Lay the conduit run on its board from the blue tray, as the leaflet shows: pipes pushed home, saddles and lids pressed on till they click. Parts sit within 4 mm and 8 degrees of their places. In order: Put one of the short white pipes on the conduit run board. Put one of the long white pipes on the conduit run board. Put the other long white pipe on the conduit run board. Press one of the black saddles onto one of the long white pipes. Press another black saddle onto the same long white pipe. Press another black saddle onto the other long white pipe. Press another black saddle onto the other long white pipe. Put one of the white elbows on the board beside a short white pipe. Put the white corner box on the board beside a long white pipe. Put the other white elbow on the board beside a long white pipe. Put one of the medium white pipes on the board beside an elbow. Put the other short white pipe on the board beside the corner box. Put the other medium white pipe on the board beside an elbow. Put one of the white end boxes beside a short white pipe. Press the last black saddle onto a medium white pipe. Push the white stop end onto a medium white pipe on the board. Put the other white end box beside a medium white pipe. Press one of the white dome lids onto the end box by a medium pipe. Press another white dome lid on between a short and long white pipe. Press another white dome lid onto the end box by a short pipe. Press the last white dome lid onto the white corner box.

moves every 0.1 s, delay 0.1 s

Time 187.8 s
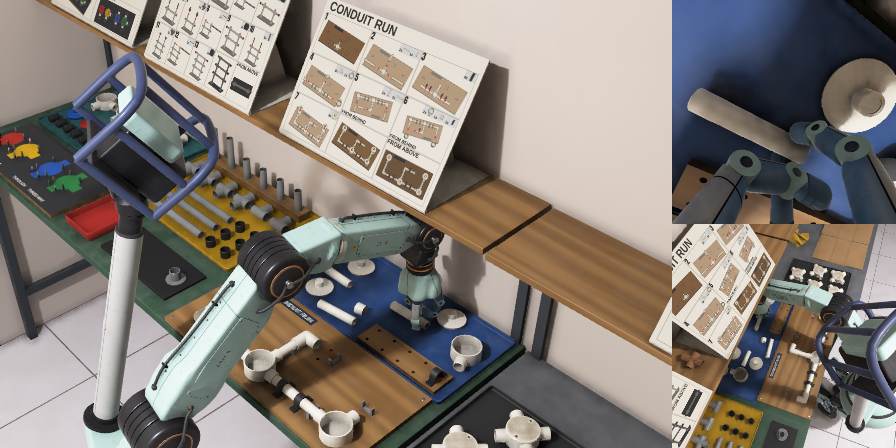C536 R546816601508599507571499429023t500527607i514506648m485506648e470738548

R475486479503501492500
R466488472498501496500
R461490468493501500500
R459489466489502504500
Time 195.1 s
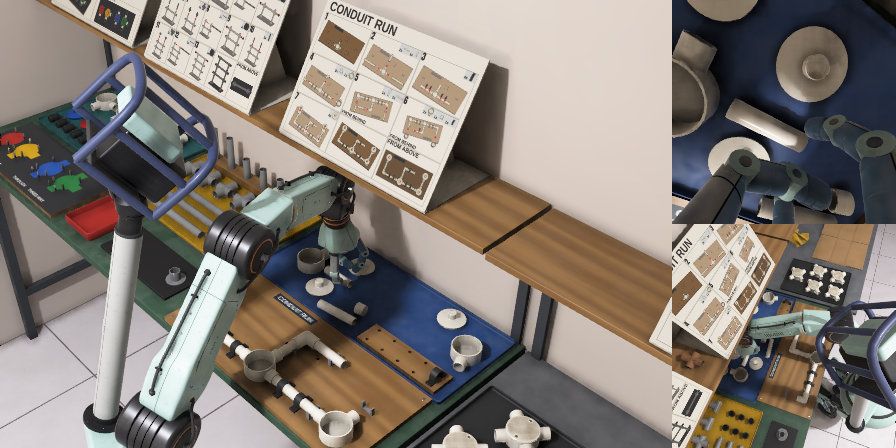C536 R504814639508599507569500428040t500527608i525514647m475514647e456735559

R501514501494500506500
R501509500
R500503500499500501500
hold
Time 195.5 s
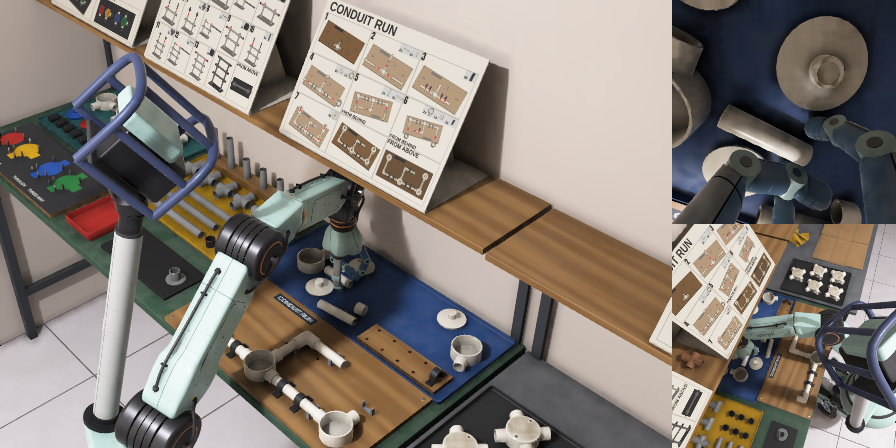C536 R504819639501600500569499428040t500527607i525514647m475514647e460741565

R500500500
Ri492495500m509495500
Ri490494501m510495501
Ri490494500m510494500
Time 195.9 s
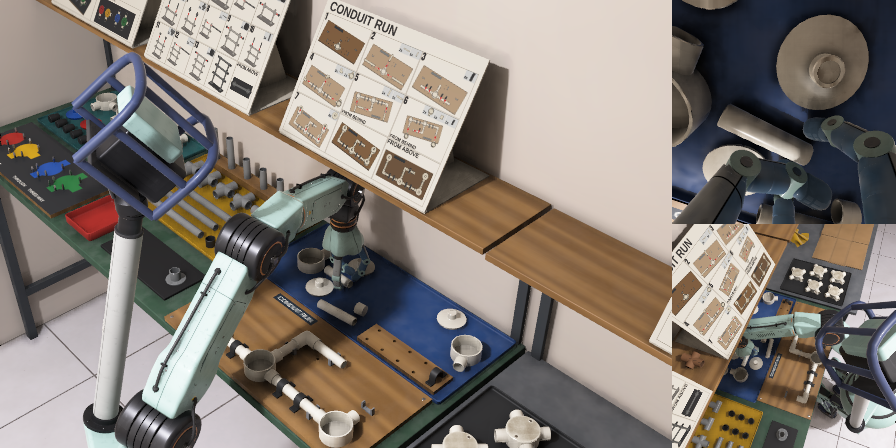C536 R504819639501600500569500428035t500526608i522512647m478512647e460741565

Ri492496499m508496499
Ri494497498m506497498
Ri490496497m510496497
Ri487495496m514495496
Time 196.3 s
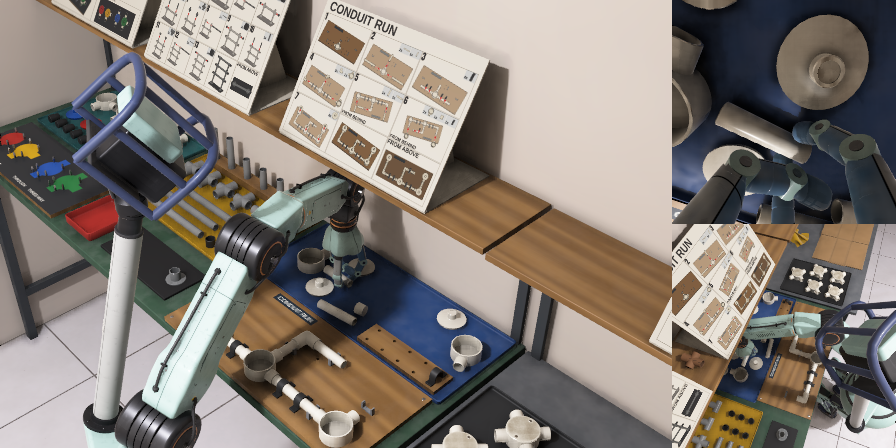C536 R504819639501600500569500428025t500527607i516508648m484508648e460741565

Ri484496495m516495495
Ri481497493m518496493
Ri479498490m521498490
Ri478500490m521500490
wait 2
R499494500504500495500
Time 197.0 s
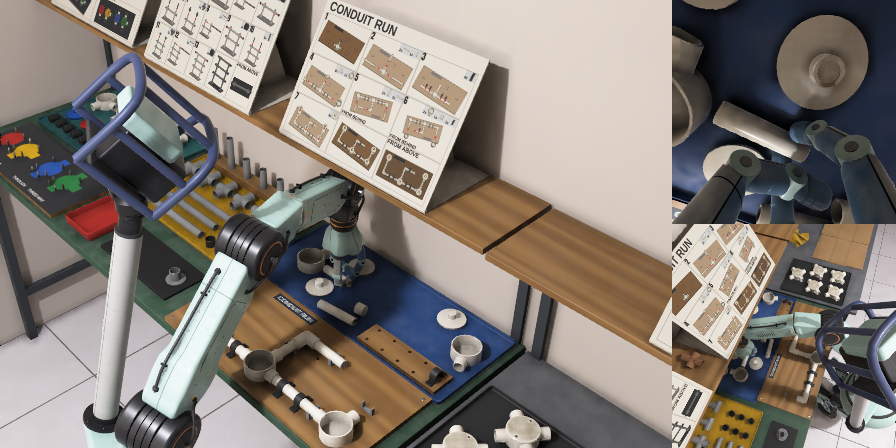C536 R504819639501600500569500428023t500527607i515506648m485507648e460741565

R499487499509500490500
R498480497513500487500
R499478497514499485500
R500481492512497486500
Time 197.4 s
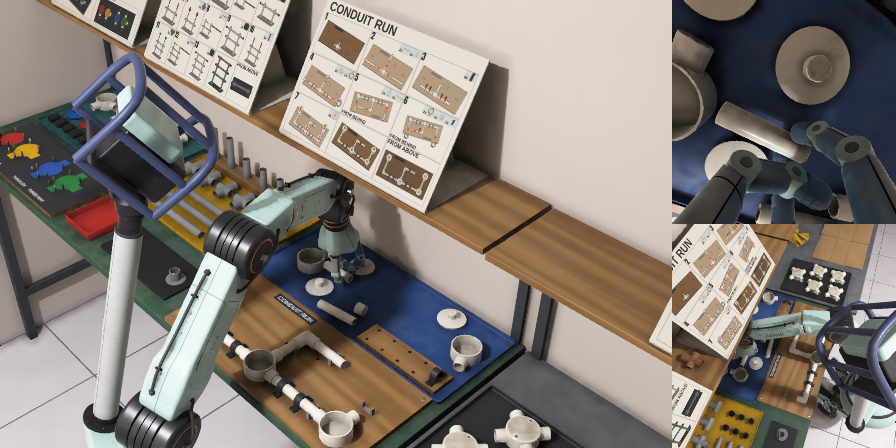C536 R504814639513598512569500427024t500526608i514507648m485508648e455733557

R501485485508494488500
R504491473502489492500
R507495463496484496500
R508497456491480499500
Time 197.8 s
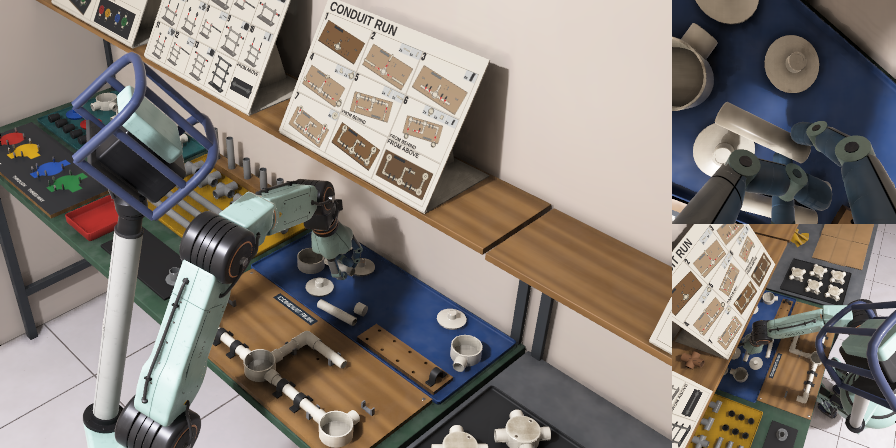C536 R505807633528593526576495435024t500527607i514507648m485508648e448725542

R509497451489478501500
R510496450488477503500
R510496448487476504500
R509497449488476503500
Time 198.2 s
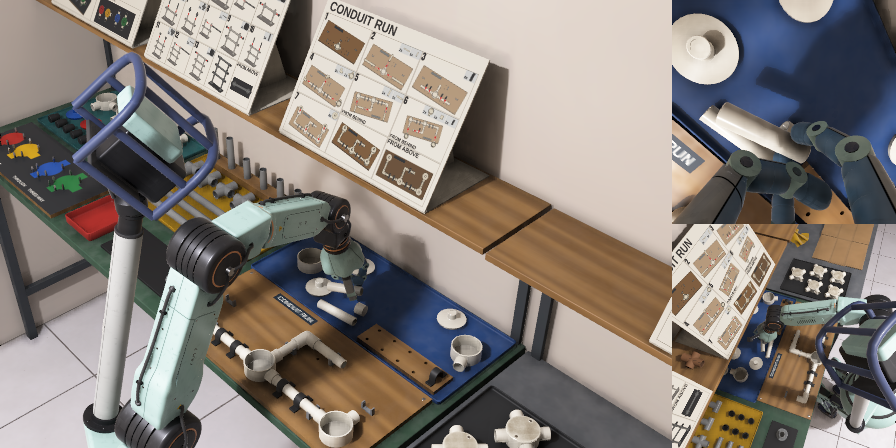C536 R509806612520596520592488463024t500527607i514507648m485508648e445721533

R509497448491476502500
R509497448494476499500
R509497447496476496500
R509497448498476494500
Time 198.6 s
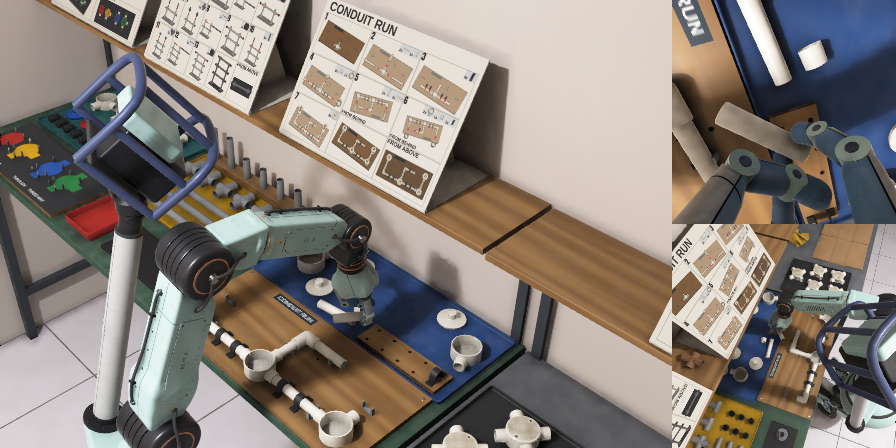C536 R514804589513598513599486500024t500527608i514507648m485508648e440719526

R509498448499476493500
R509498447498476493500
R509498448498477492500
R508498453498478492500
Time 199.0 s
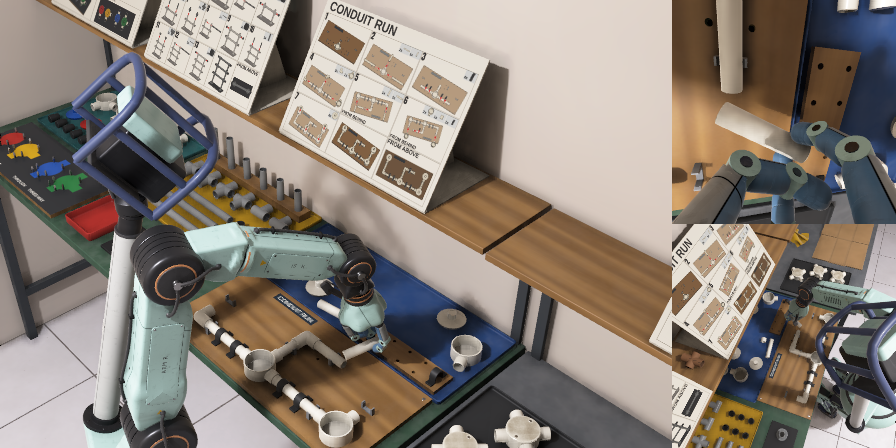C536 R518803565518597517591477536024t500527607i514507648m485508648e430717521

R508499457498480493500
R506503466498484495500
R505509477498489496500
R503514488
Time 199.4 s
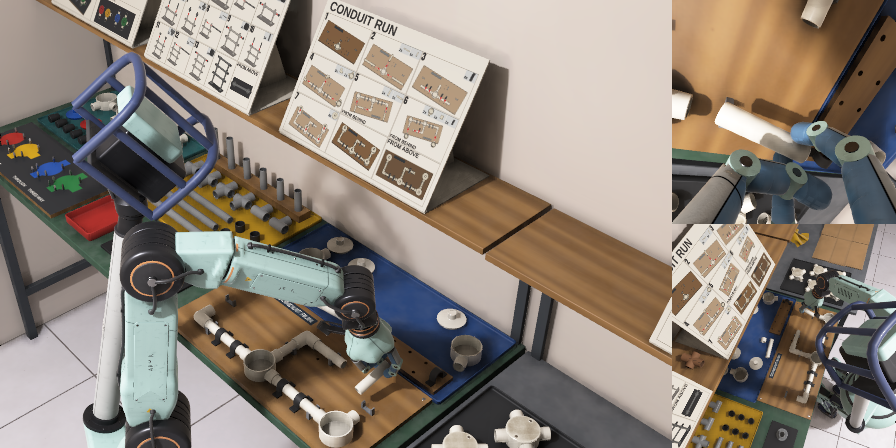C536 R521803547521595522574470560024t500526608i514507648m485508648e425716523

R501516495
R500510499499500500500
hold
hold
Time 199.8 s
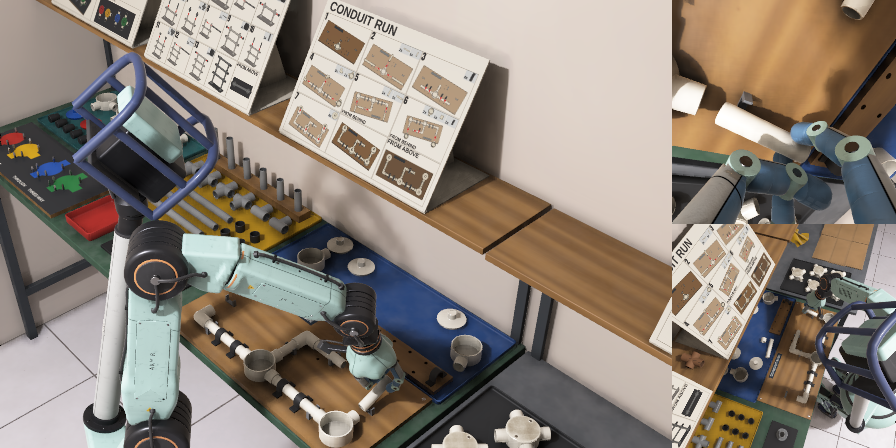C536 R522809544522595521570469564024t500527607i514507648m485508648e427717524

R500500500
hold
R498502499
R497503498499500500500
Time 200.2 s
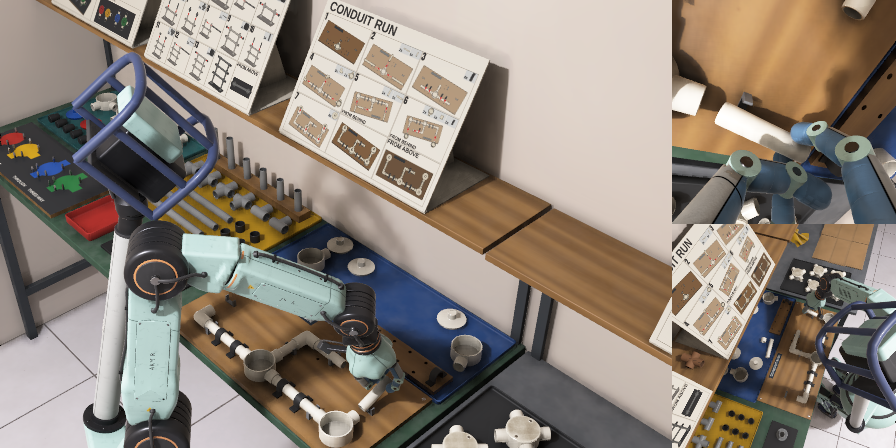C536 R522809544522595521570469564024t500526608i514507648m485508648e427717524

R497503497499500501500
R497503497499499501500
R497503497499499501500
R497504497498500502500
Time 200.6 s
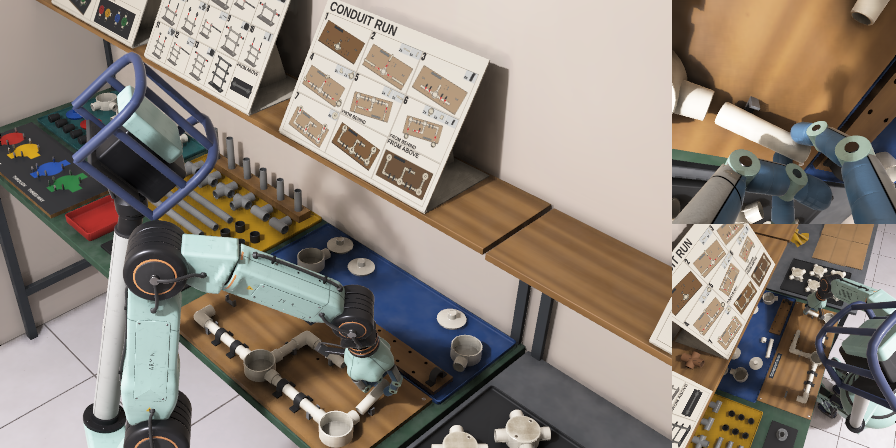C536 R521810543521596520570471565024t500527607i514507648m485508648e427716524

R497505497498501503500
R498504498497500503500
R498504498495500504500
R498504499494500506500
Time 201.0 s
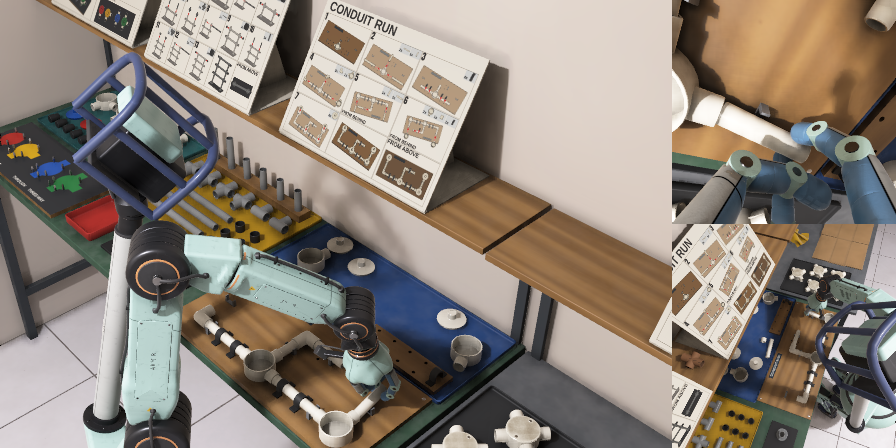C536 R519812541518597517571475566024t500527607i514507648m485508648e428717524

R499504499493501508500
R499505498493501508500
R499505498494501507500
R497503498495502505500
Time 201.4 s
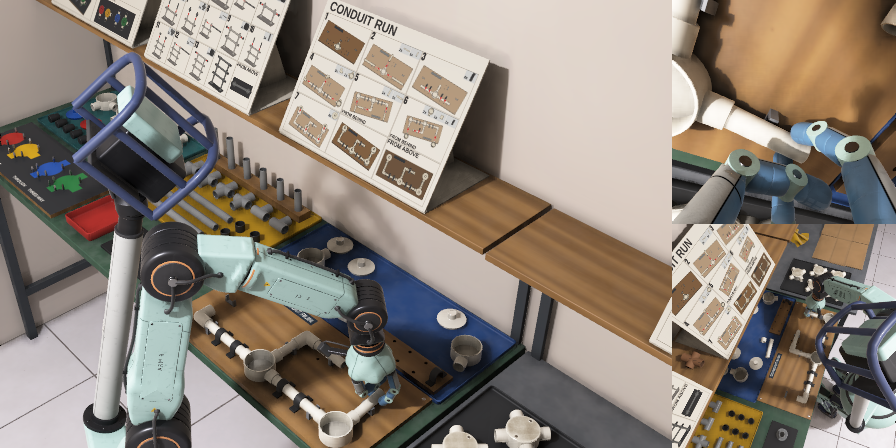C536 R518814540508599507574489567024t500527608i514507648m485508648e434718524

R496503497496501504500
R496502497497501503500
R497501498498501503500
R499501499
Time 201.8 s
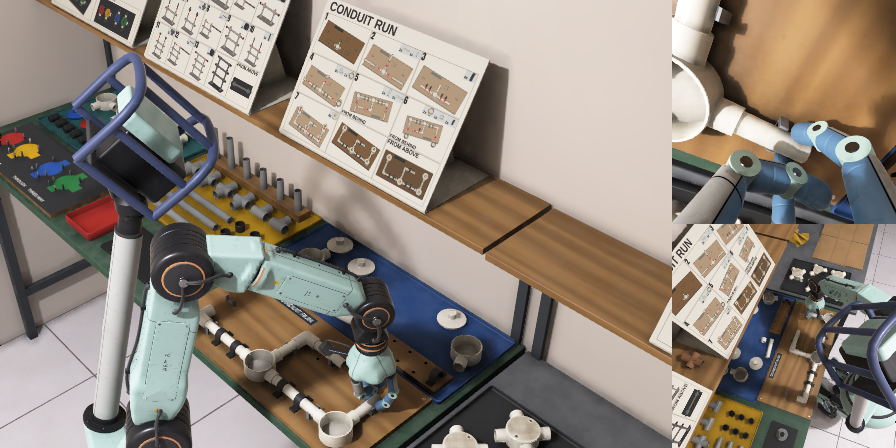C536 R517815539502600501575498566024t500527607i514507648m485508648e436718525

hold
hold
hold
Ri510506500m489506500
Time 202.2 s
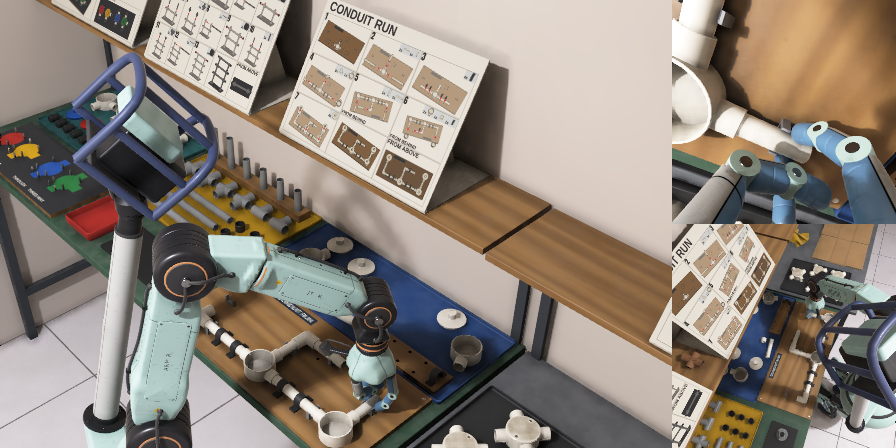C536 R516816539500600500576500565024t500526608i514508648m485509649e437718525

Ri508505498m490506499
Ri509505498
Ri509504500m493504500
Ri504502500m498501499
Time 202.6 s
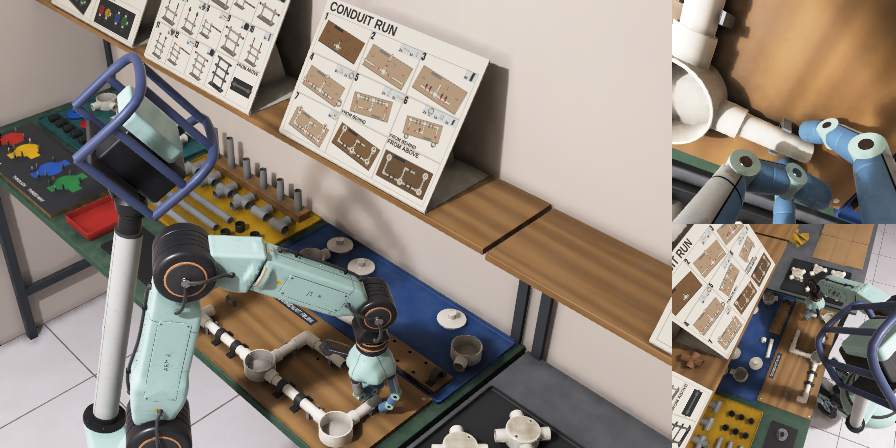C536 R516816539500600500576500565036t500527607i521512647m477514648e437718525

Rm500499499
Ri499500500
hold
hold
R500491501
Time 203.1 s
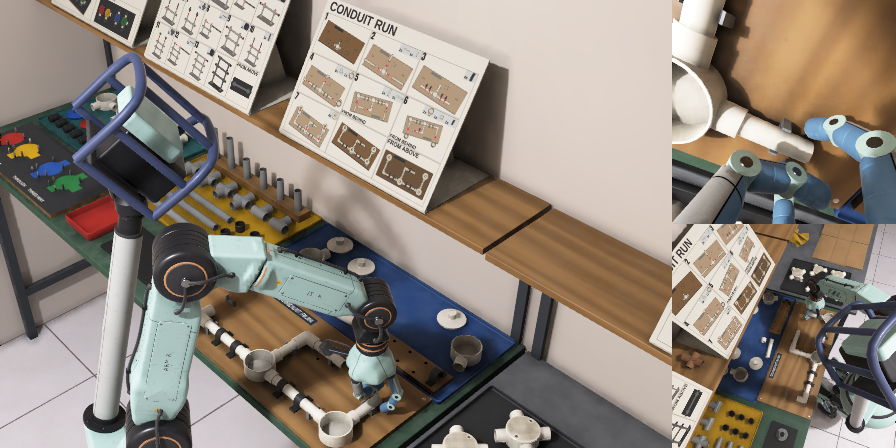C536 R516816539500600500576500565040t500527607i525514647m475514647e437718525

R499484503
R495485511500499500500
R492491521500498500500
R489496534500497500500
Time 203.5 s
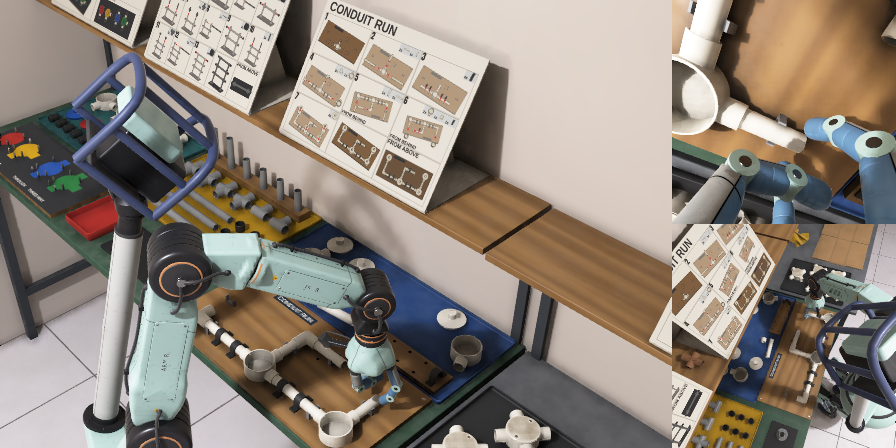C536 R516811541500600500575500566040t500527608i524514647m475514647e435718524

R487499544500496500500
R485500548500496500500
R483500551501496500500
R482501552501496500500
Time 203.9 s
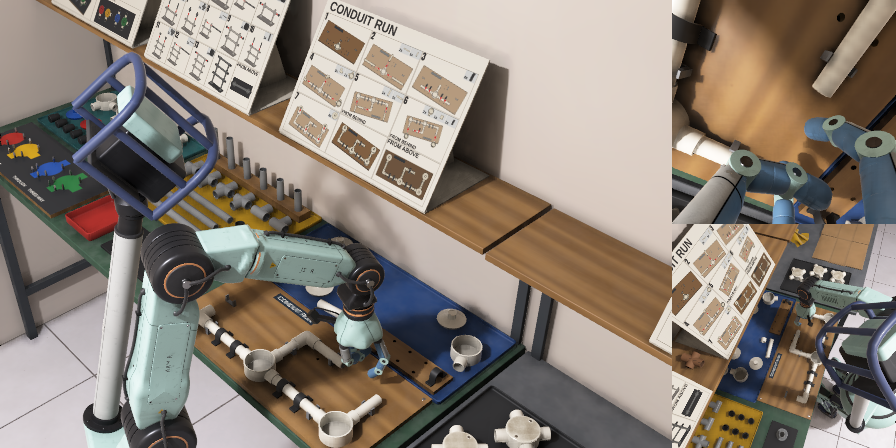C536 R510810559501600499572500570040t500527607i524514647m475514647e435718523

R483501551501496501500
R484501551501496501500
R483501551501496500500
R484501550501496500500
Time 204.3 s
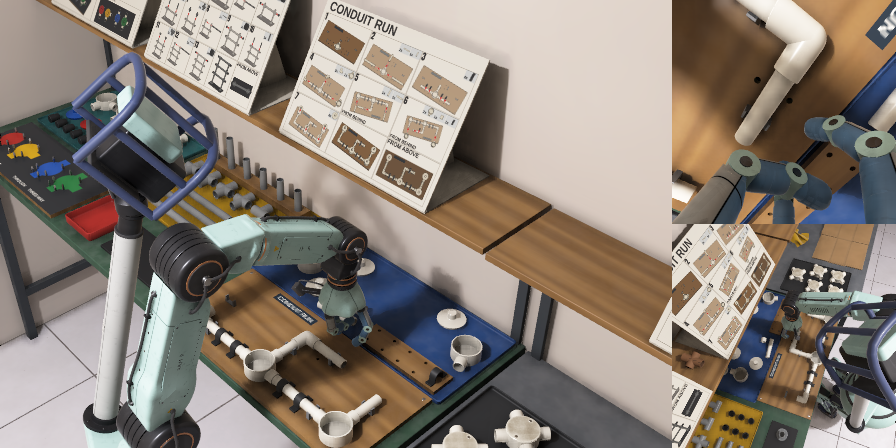C536 R502810581501600499568500574040t500526608i524514647m475514647e440719526

R486500545501496500500
R489501535501497501500
R492501524501498501500
R496500512
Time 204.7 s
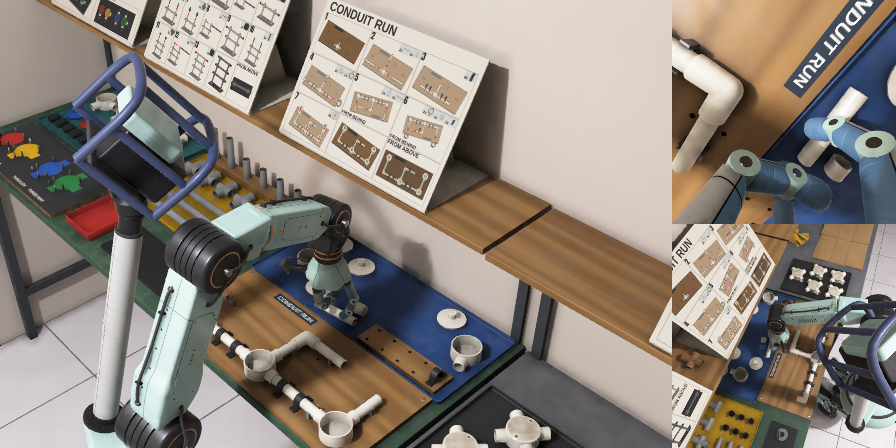C536 R496810600501600499563500577040t500527607i524514647m475514647e445722534

hold
hold
hold
R501508502
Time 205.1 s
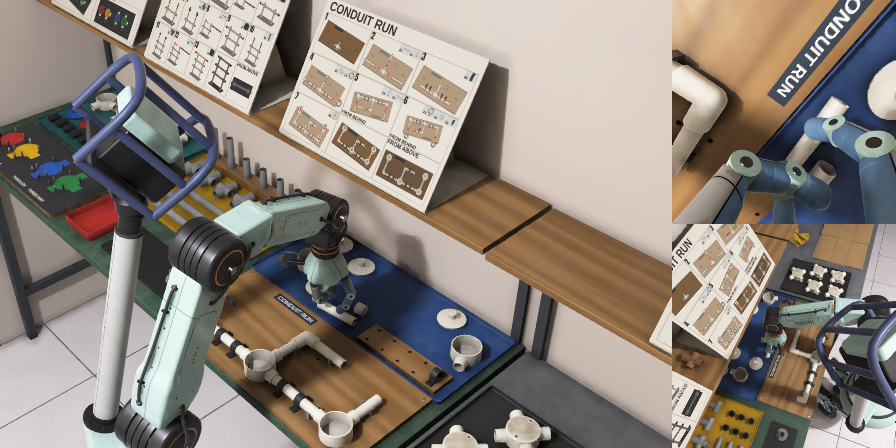C536 R495810603501600500563500578040t500526608i524514647m475514647e446722535

R502515503
R502517502
R501515501
R500509500
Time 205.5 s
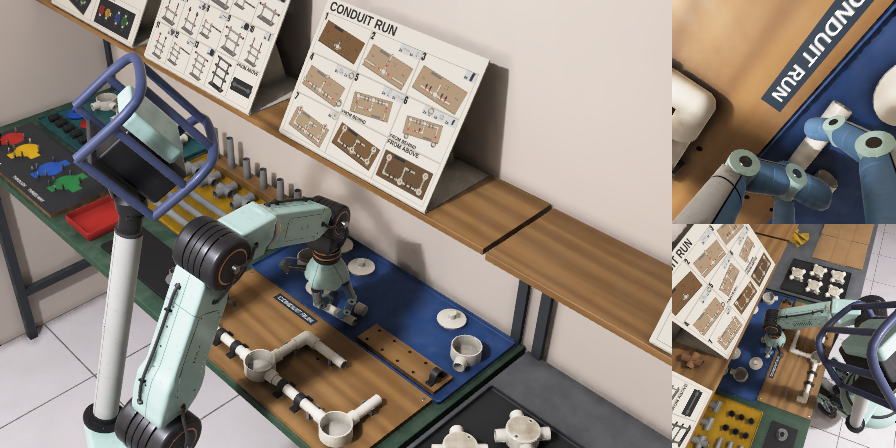C536 R495815604500600500563500578040t500527607i524514647m475514647e447723537

hold
hold
hold
R502500503
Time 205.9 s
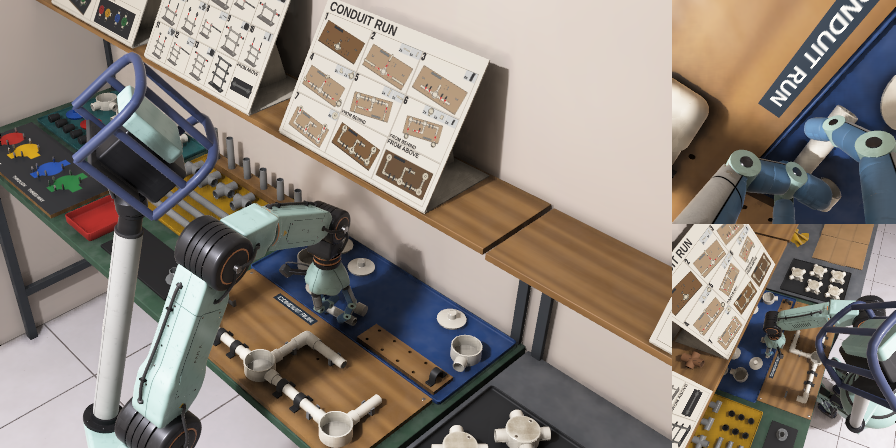C536 R495817604501600500563500578040t500527607i524514647m475514647e448723538

R504500505
R505501506
R504500505
R503500503
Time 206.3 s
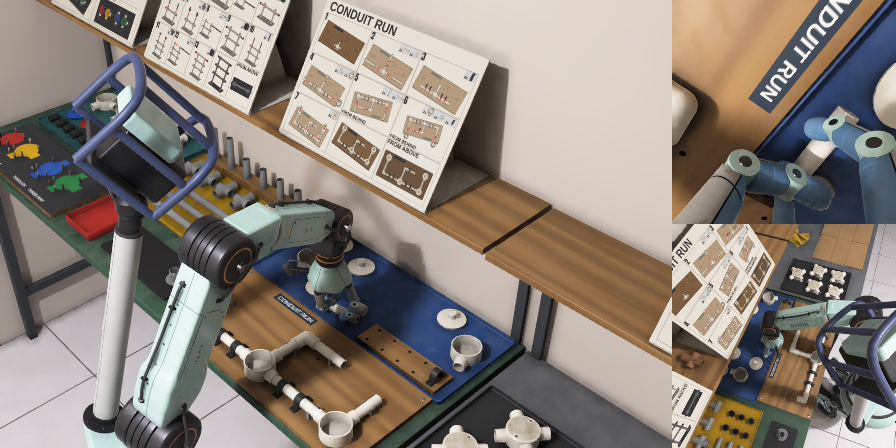C536 R497818606500600500563500578040t500527608i524514647m475514647e449724539

R501500501
hold
hold
hold
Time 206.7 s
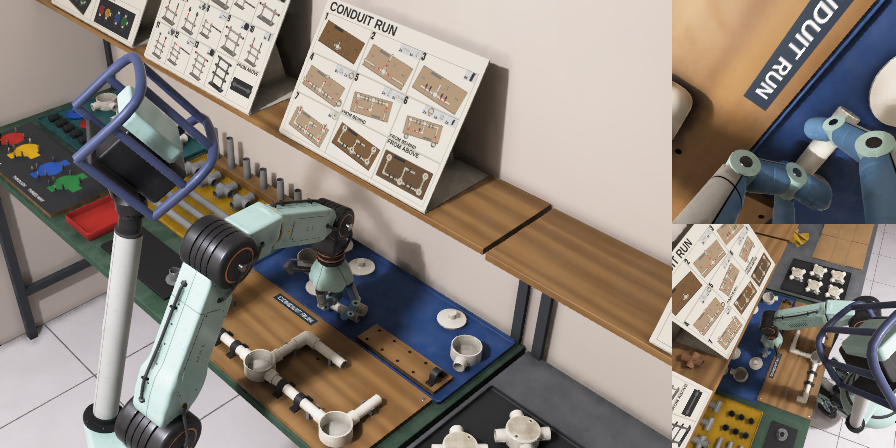C536 R497818607501600500563500578040t500527607i524514647m475514647e449724540

hold
hold
R500498500
R500491501500499500500
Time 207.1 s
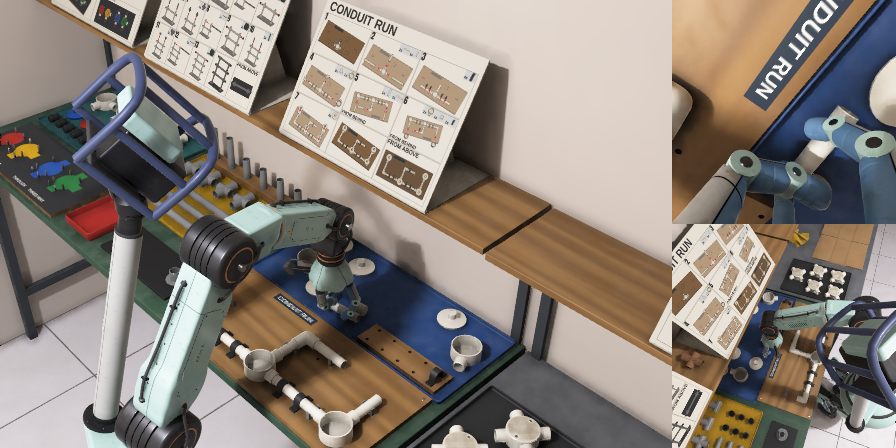C536 R497817607501600500563500578040t500526608i524514647m475514647e449724540

R500484501500496500500
R500486502500489500500
R500493504501481500500
R500498507501473499500
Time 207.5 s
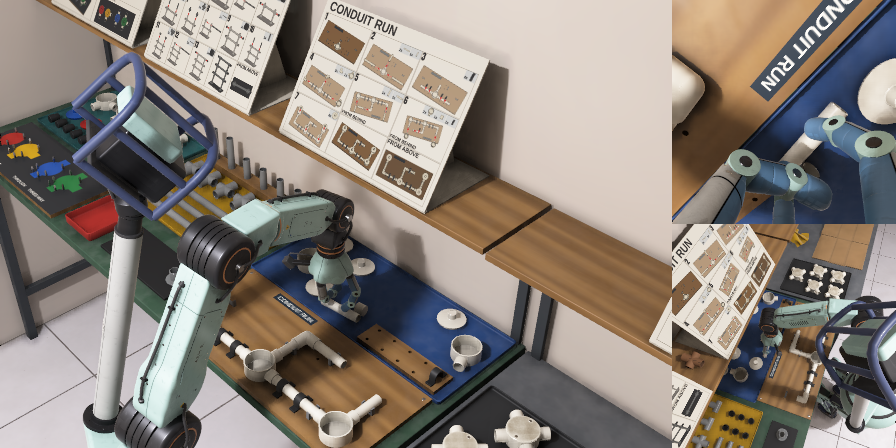C536 R497812607501600500553499585040t500527607i524514647m475514647e448724539

R500499508500468499500
R500499508500466499500
R501500507500466499500
R501500508500465499500
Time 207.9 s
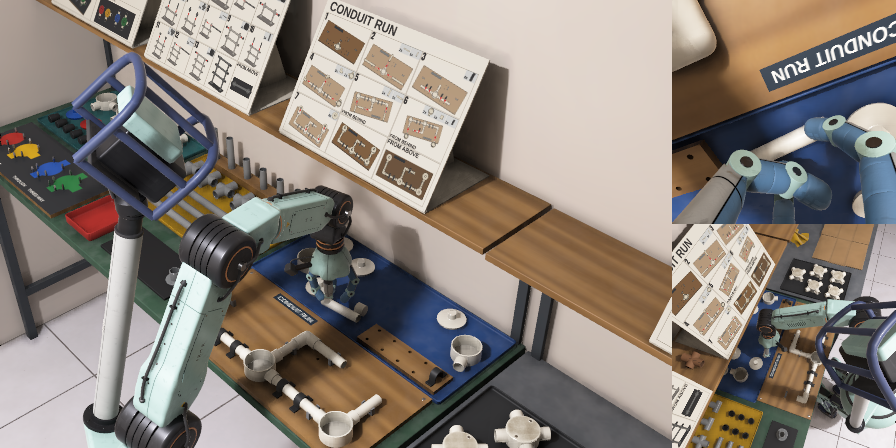C536 R497812611502600501508498600040t500526608i524514647m475514647e449724540

R500500508500465499500
R500500508500465499500
R500499508500465499500
R501499508500468499500
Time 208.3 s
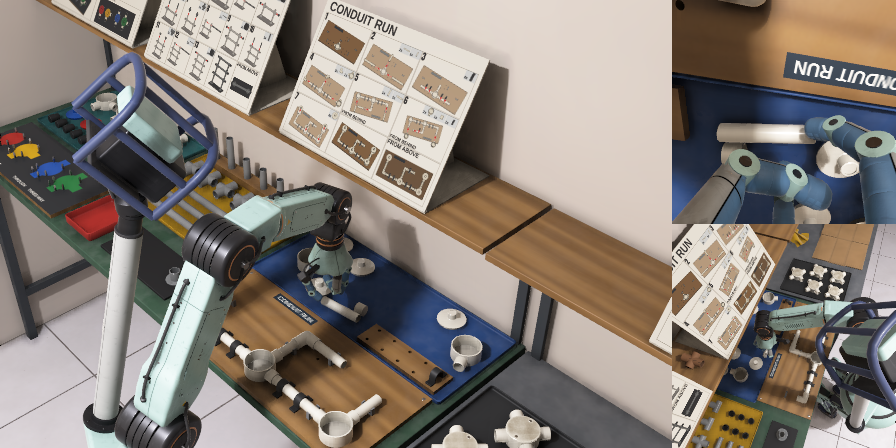C536 R498812614502600502456499590040t500527607i524514647m475514647e450725542

R501500507500470499500
R500500505500476499500
R500500503500485500500
R500500502500492500500
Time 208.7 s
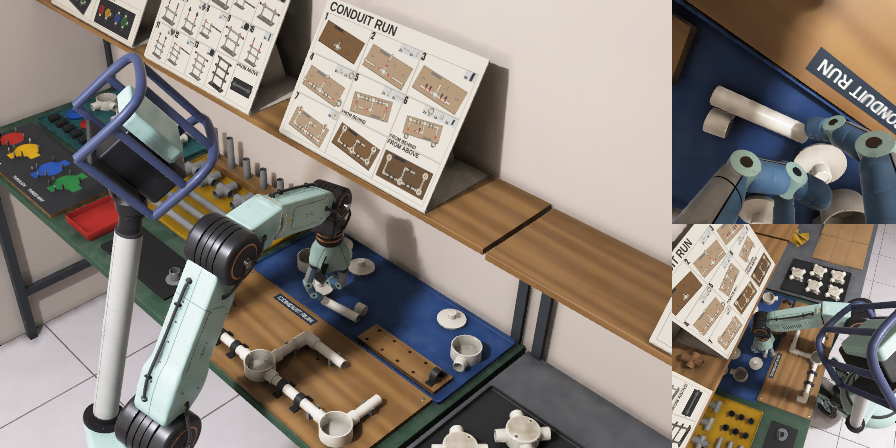C536 R498811617503600503425500566040t500527607i524514647m475514647e450726544

hold
R500499500
hold
hold
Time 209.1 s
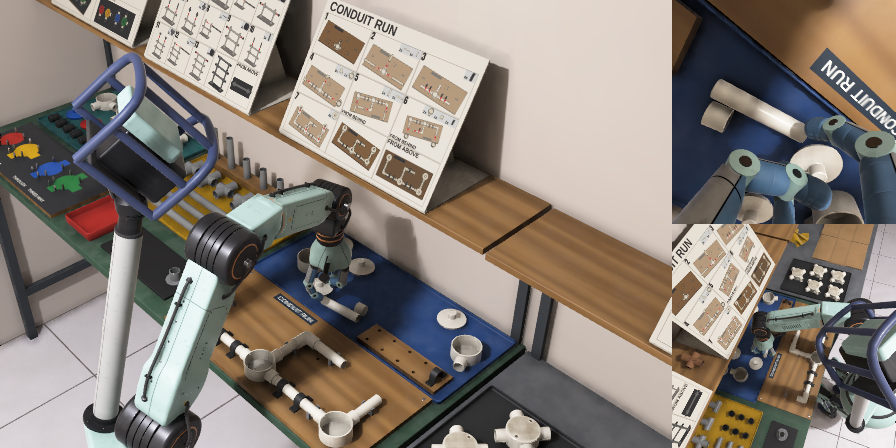C536 R498811617503600503422501562040t500527608i524514647m475514647e451726544

hold
R500508499499500501500
R500515499498500502500
R501517500498501502500
R500516500
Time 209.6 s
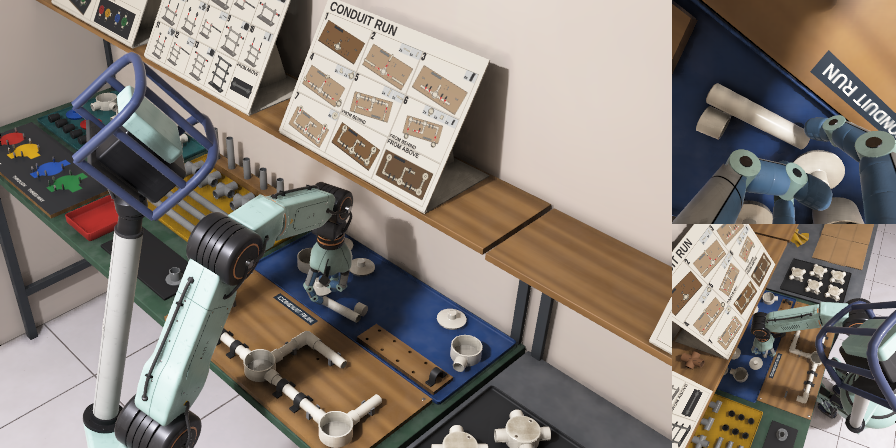C536 R498814617501600501422500562040t500527607i524514647m475514647e451727546

R500510499
hold
hold
hold
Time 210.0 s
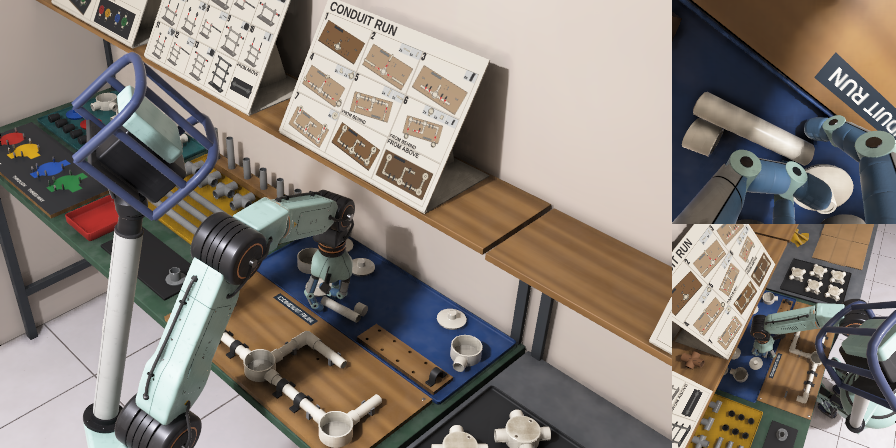C536 R498819617500600500422500563040t500526608i524514647m475514647e453728547

Ri490494500m510495501
hold
Ri489494500m511494500
Rm507495498
Ri493496498m508495497
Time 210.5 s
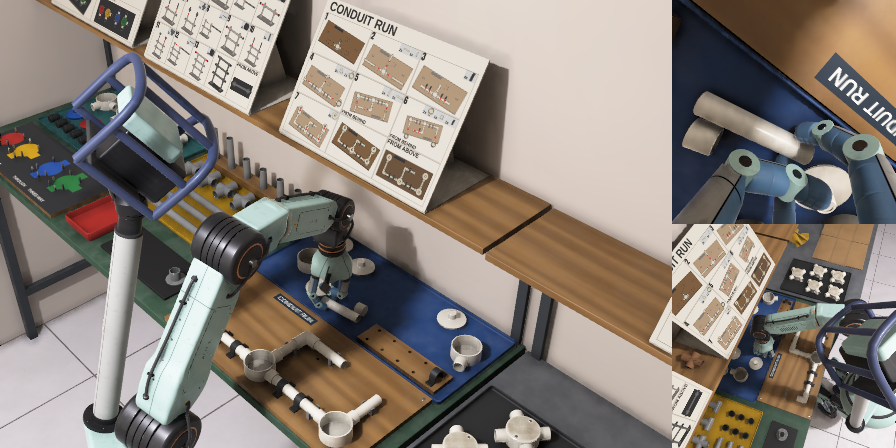C536 R498819617500600500422500563027t500527608i516509648m483510648e453728547

Ri490495496m510495496
Ri486495495m510496497
Ri483496493
Ri481498492
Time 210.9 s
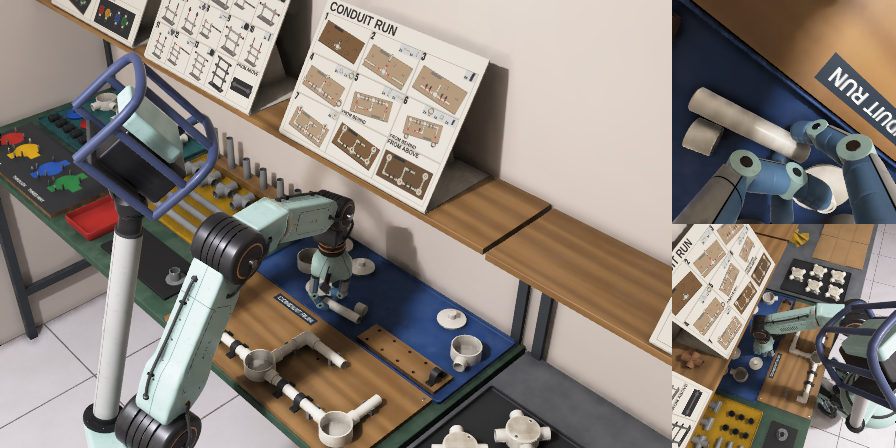C536 R498819617500600500422500563024t500527607i515505648m484506648e453728547

Ri481500490
hold
hold
hold
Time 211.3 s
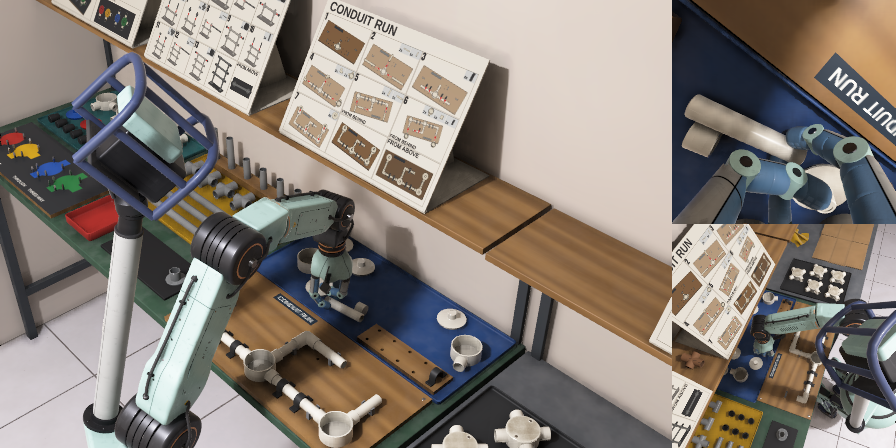C536 R498819617500600500422500563023t500526608i509505645m479506650e453728547

hold
Ri508505500m497503500
Ri508505499m490506500
Ri509505499m489506500
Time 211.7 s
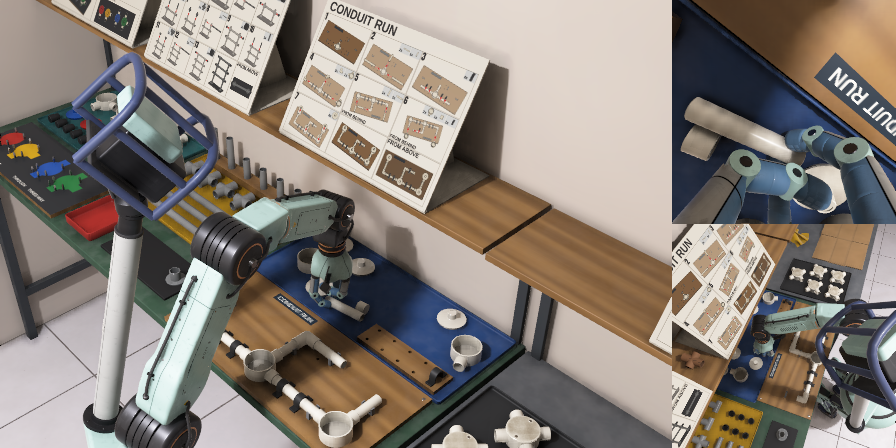C536 R498819617500600500422500563024t500527607i509506644m478506650e453728547

Ri509504498m489505500
Ri510505499
Ri511506500m499500501
Ri507505501m506496501
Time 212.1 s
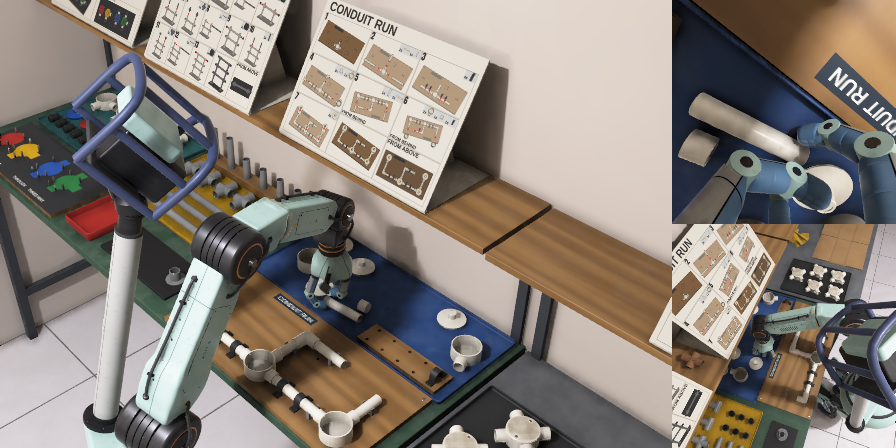C536 R498819617500600500422500563040t500526608i520511642m467512650e453728547

Rm508495502
Ri501501501m508495501
hold
hold
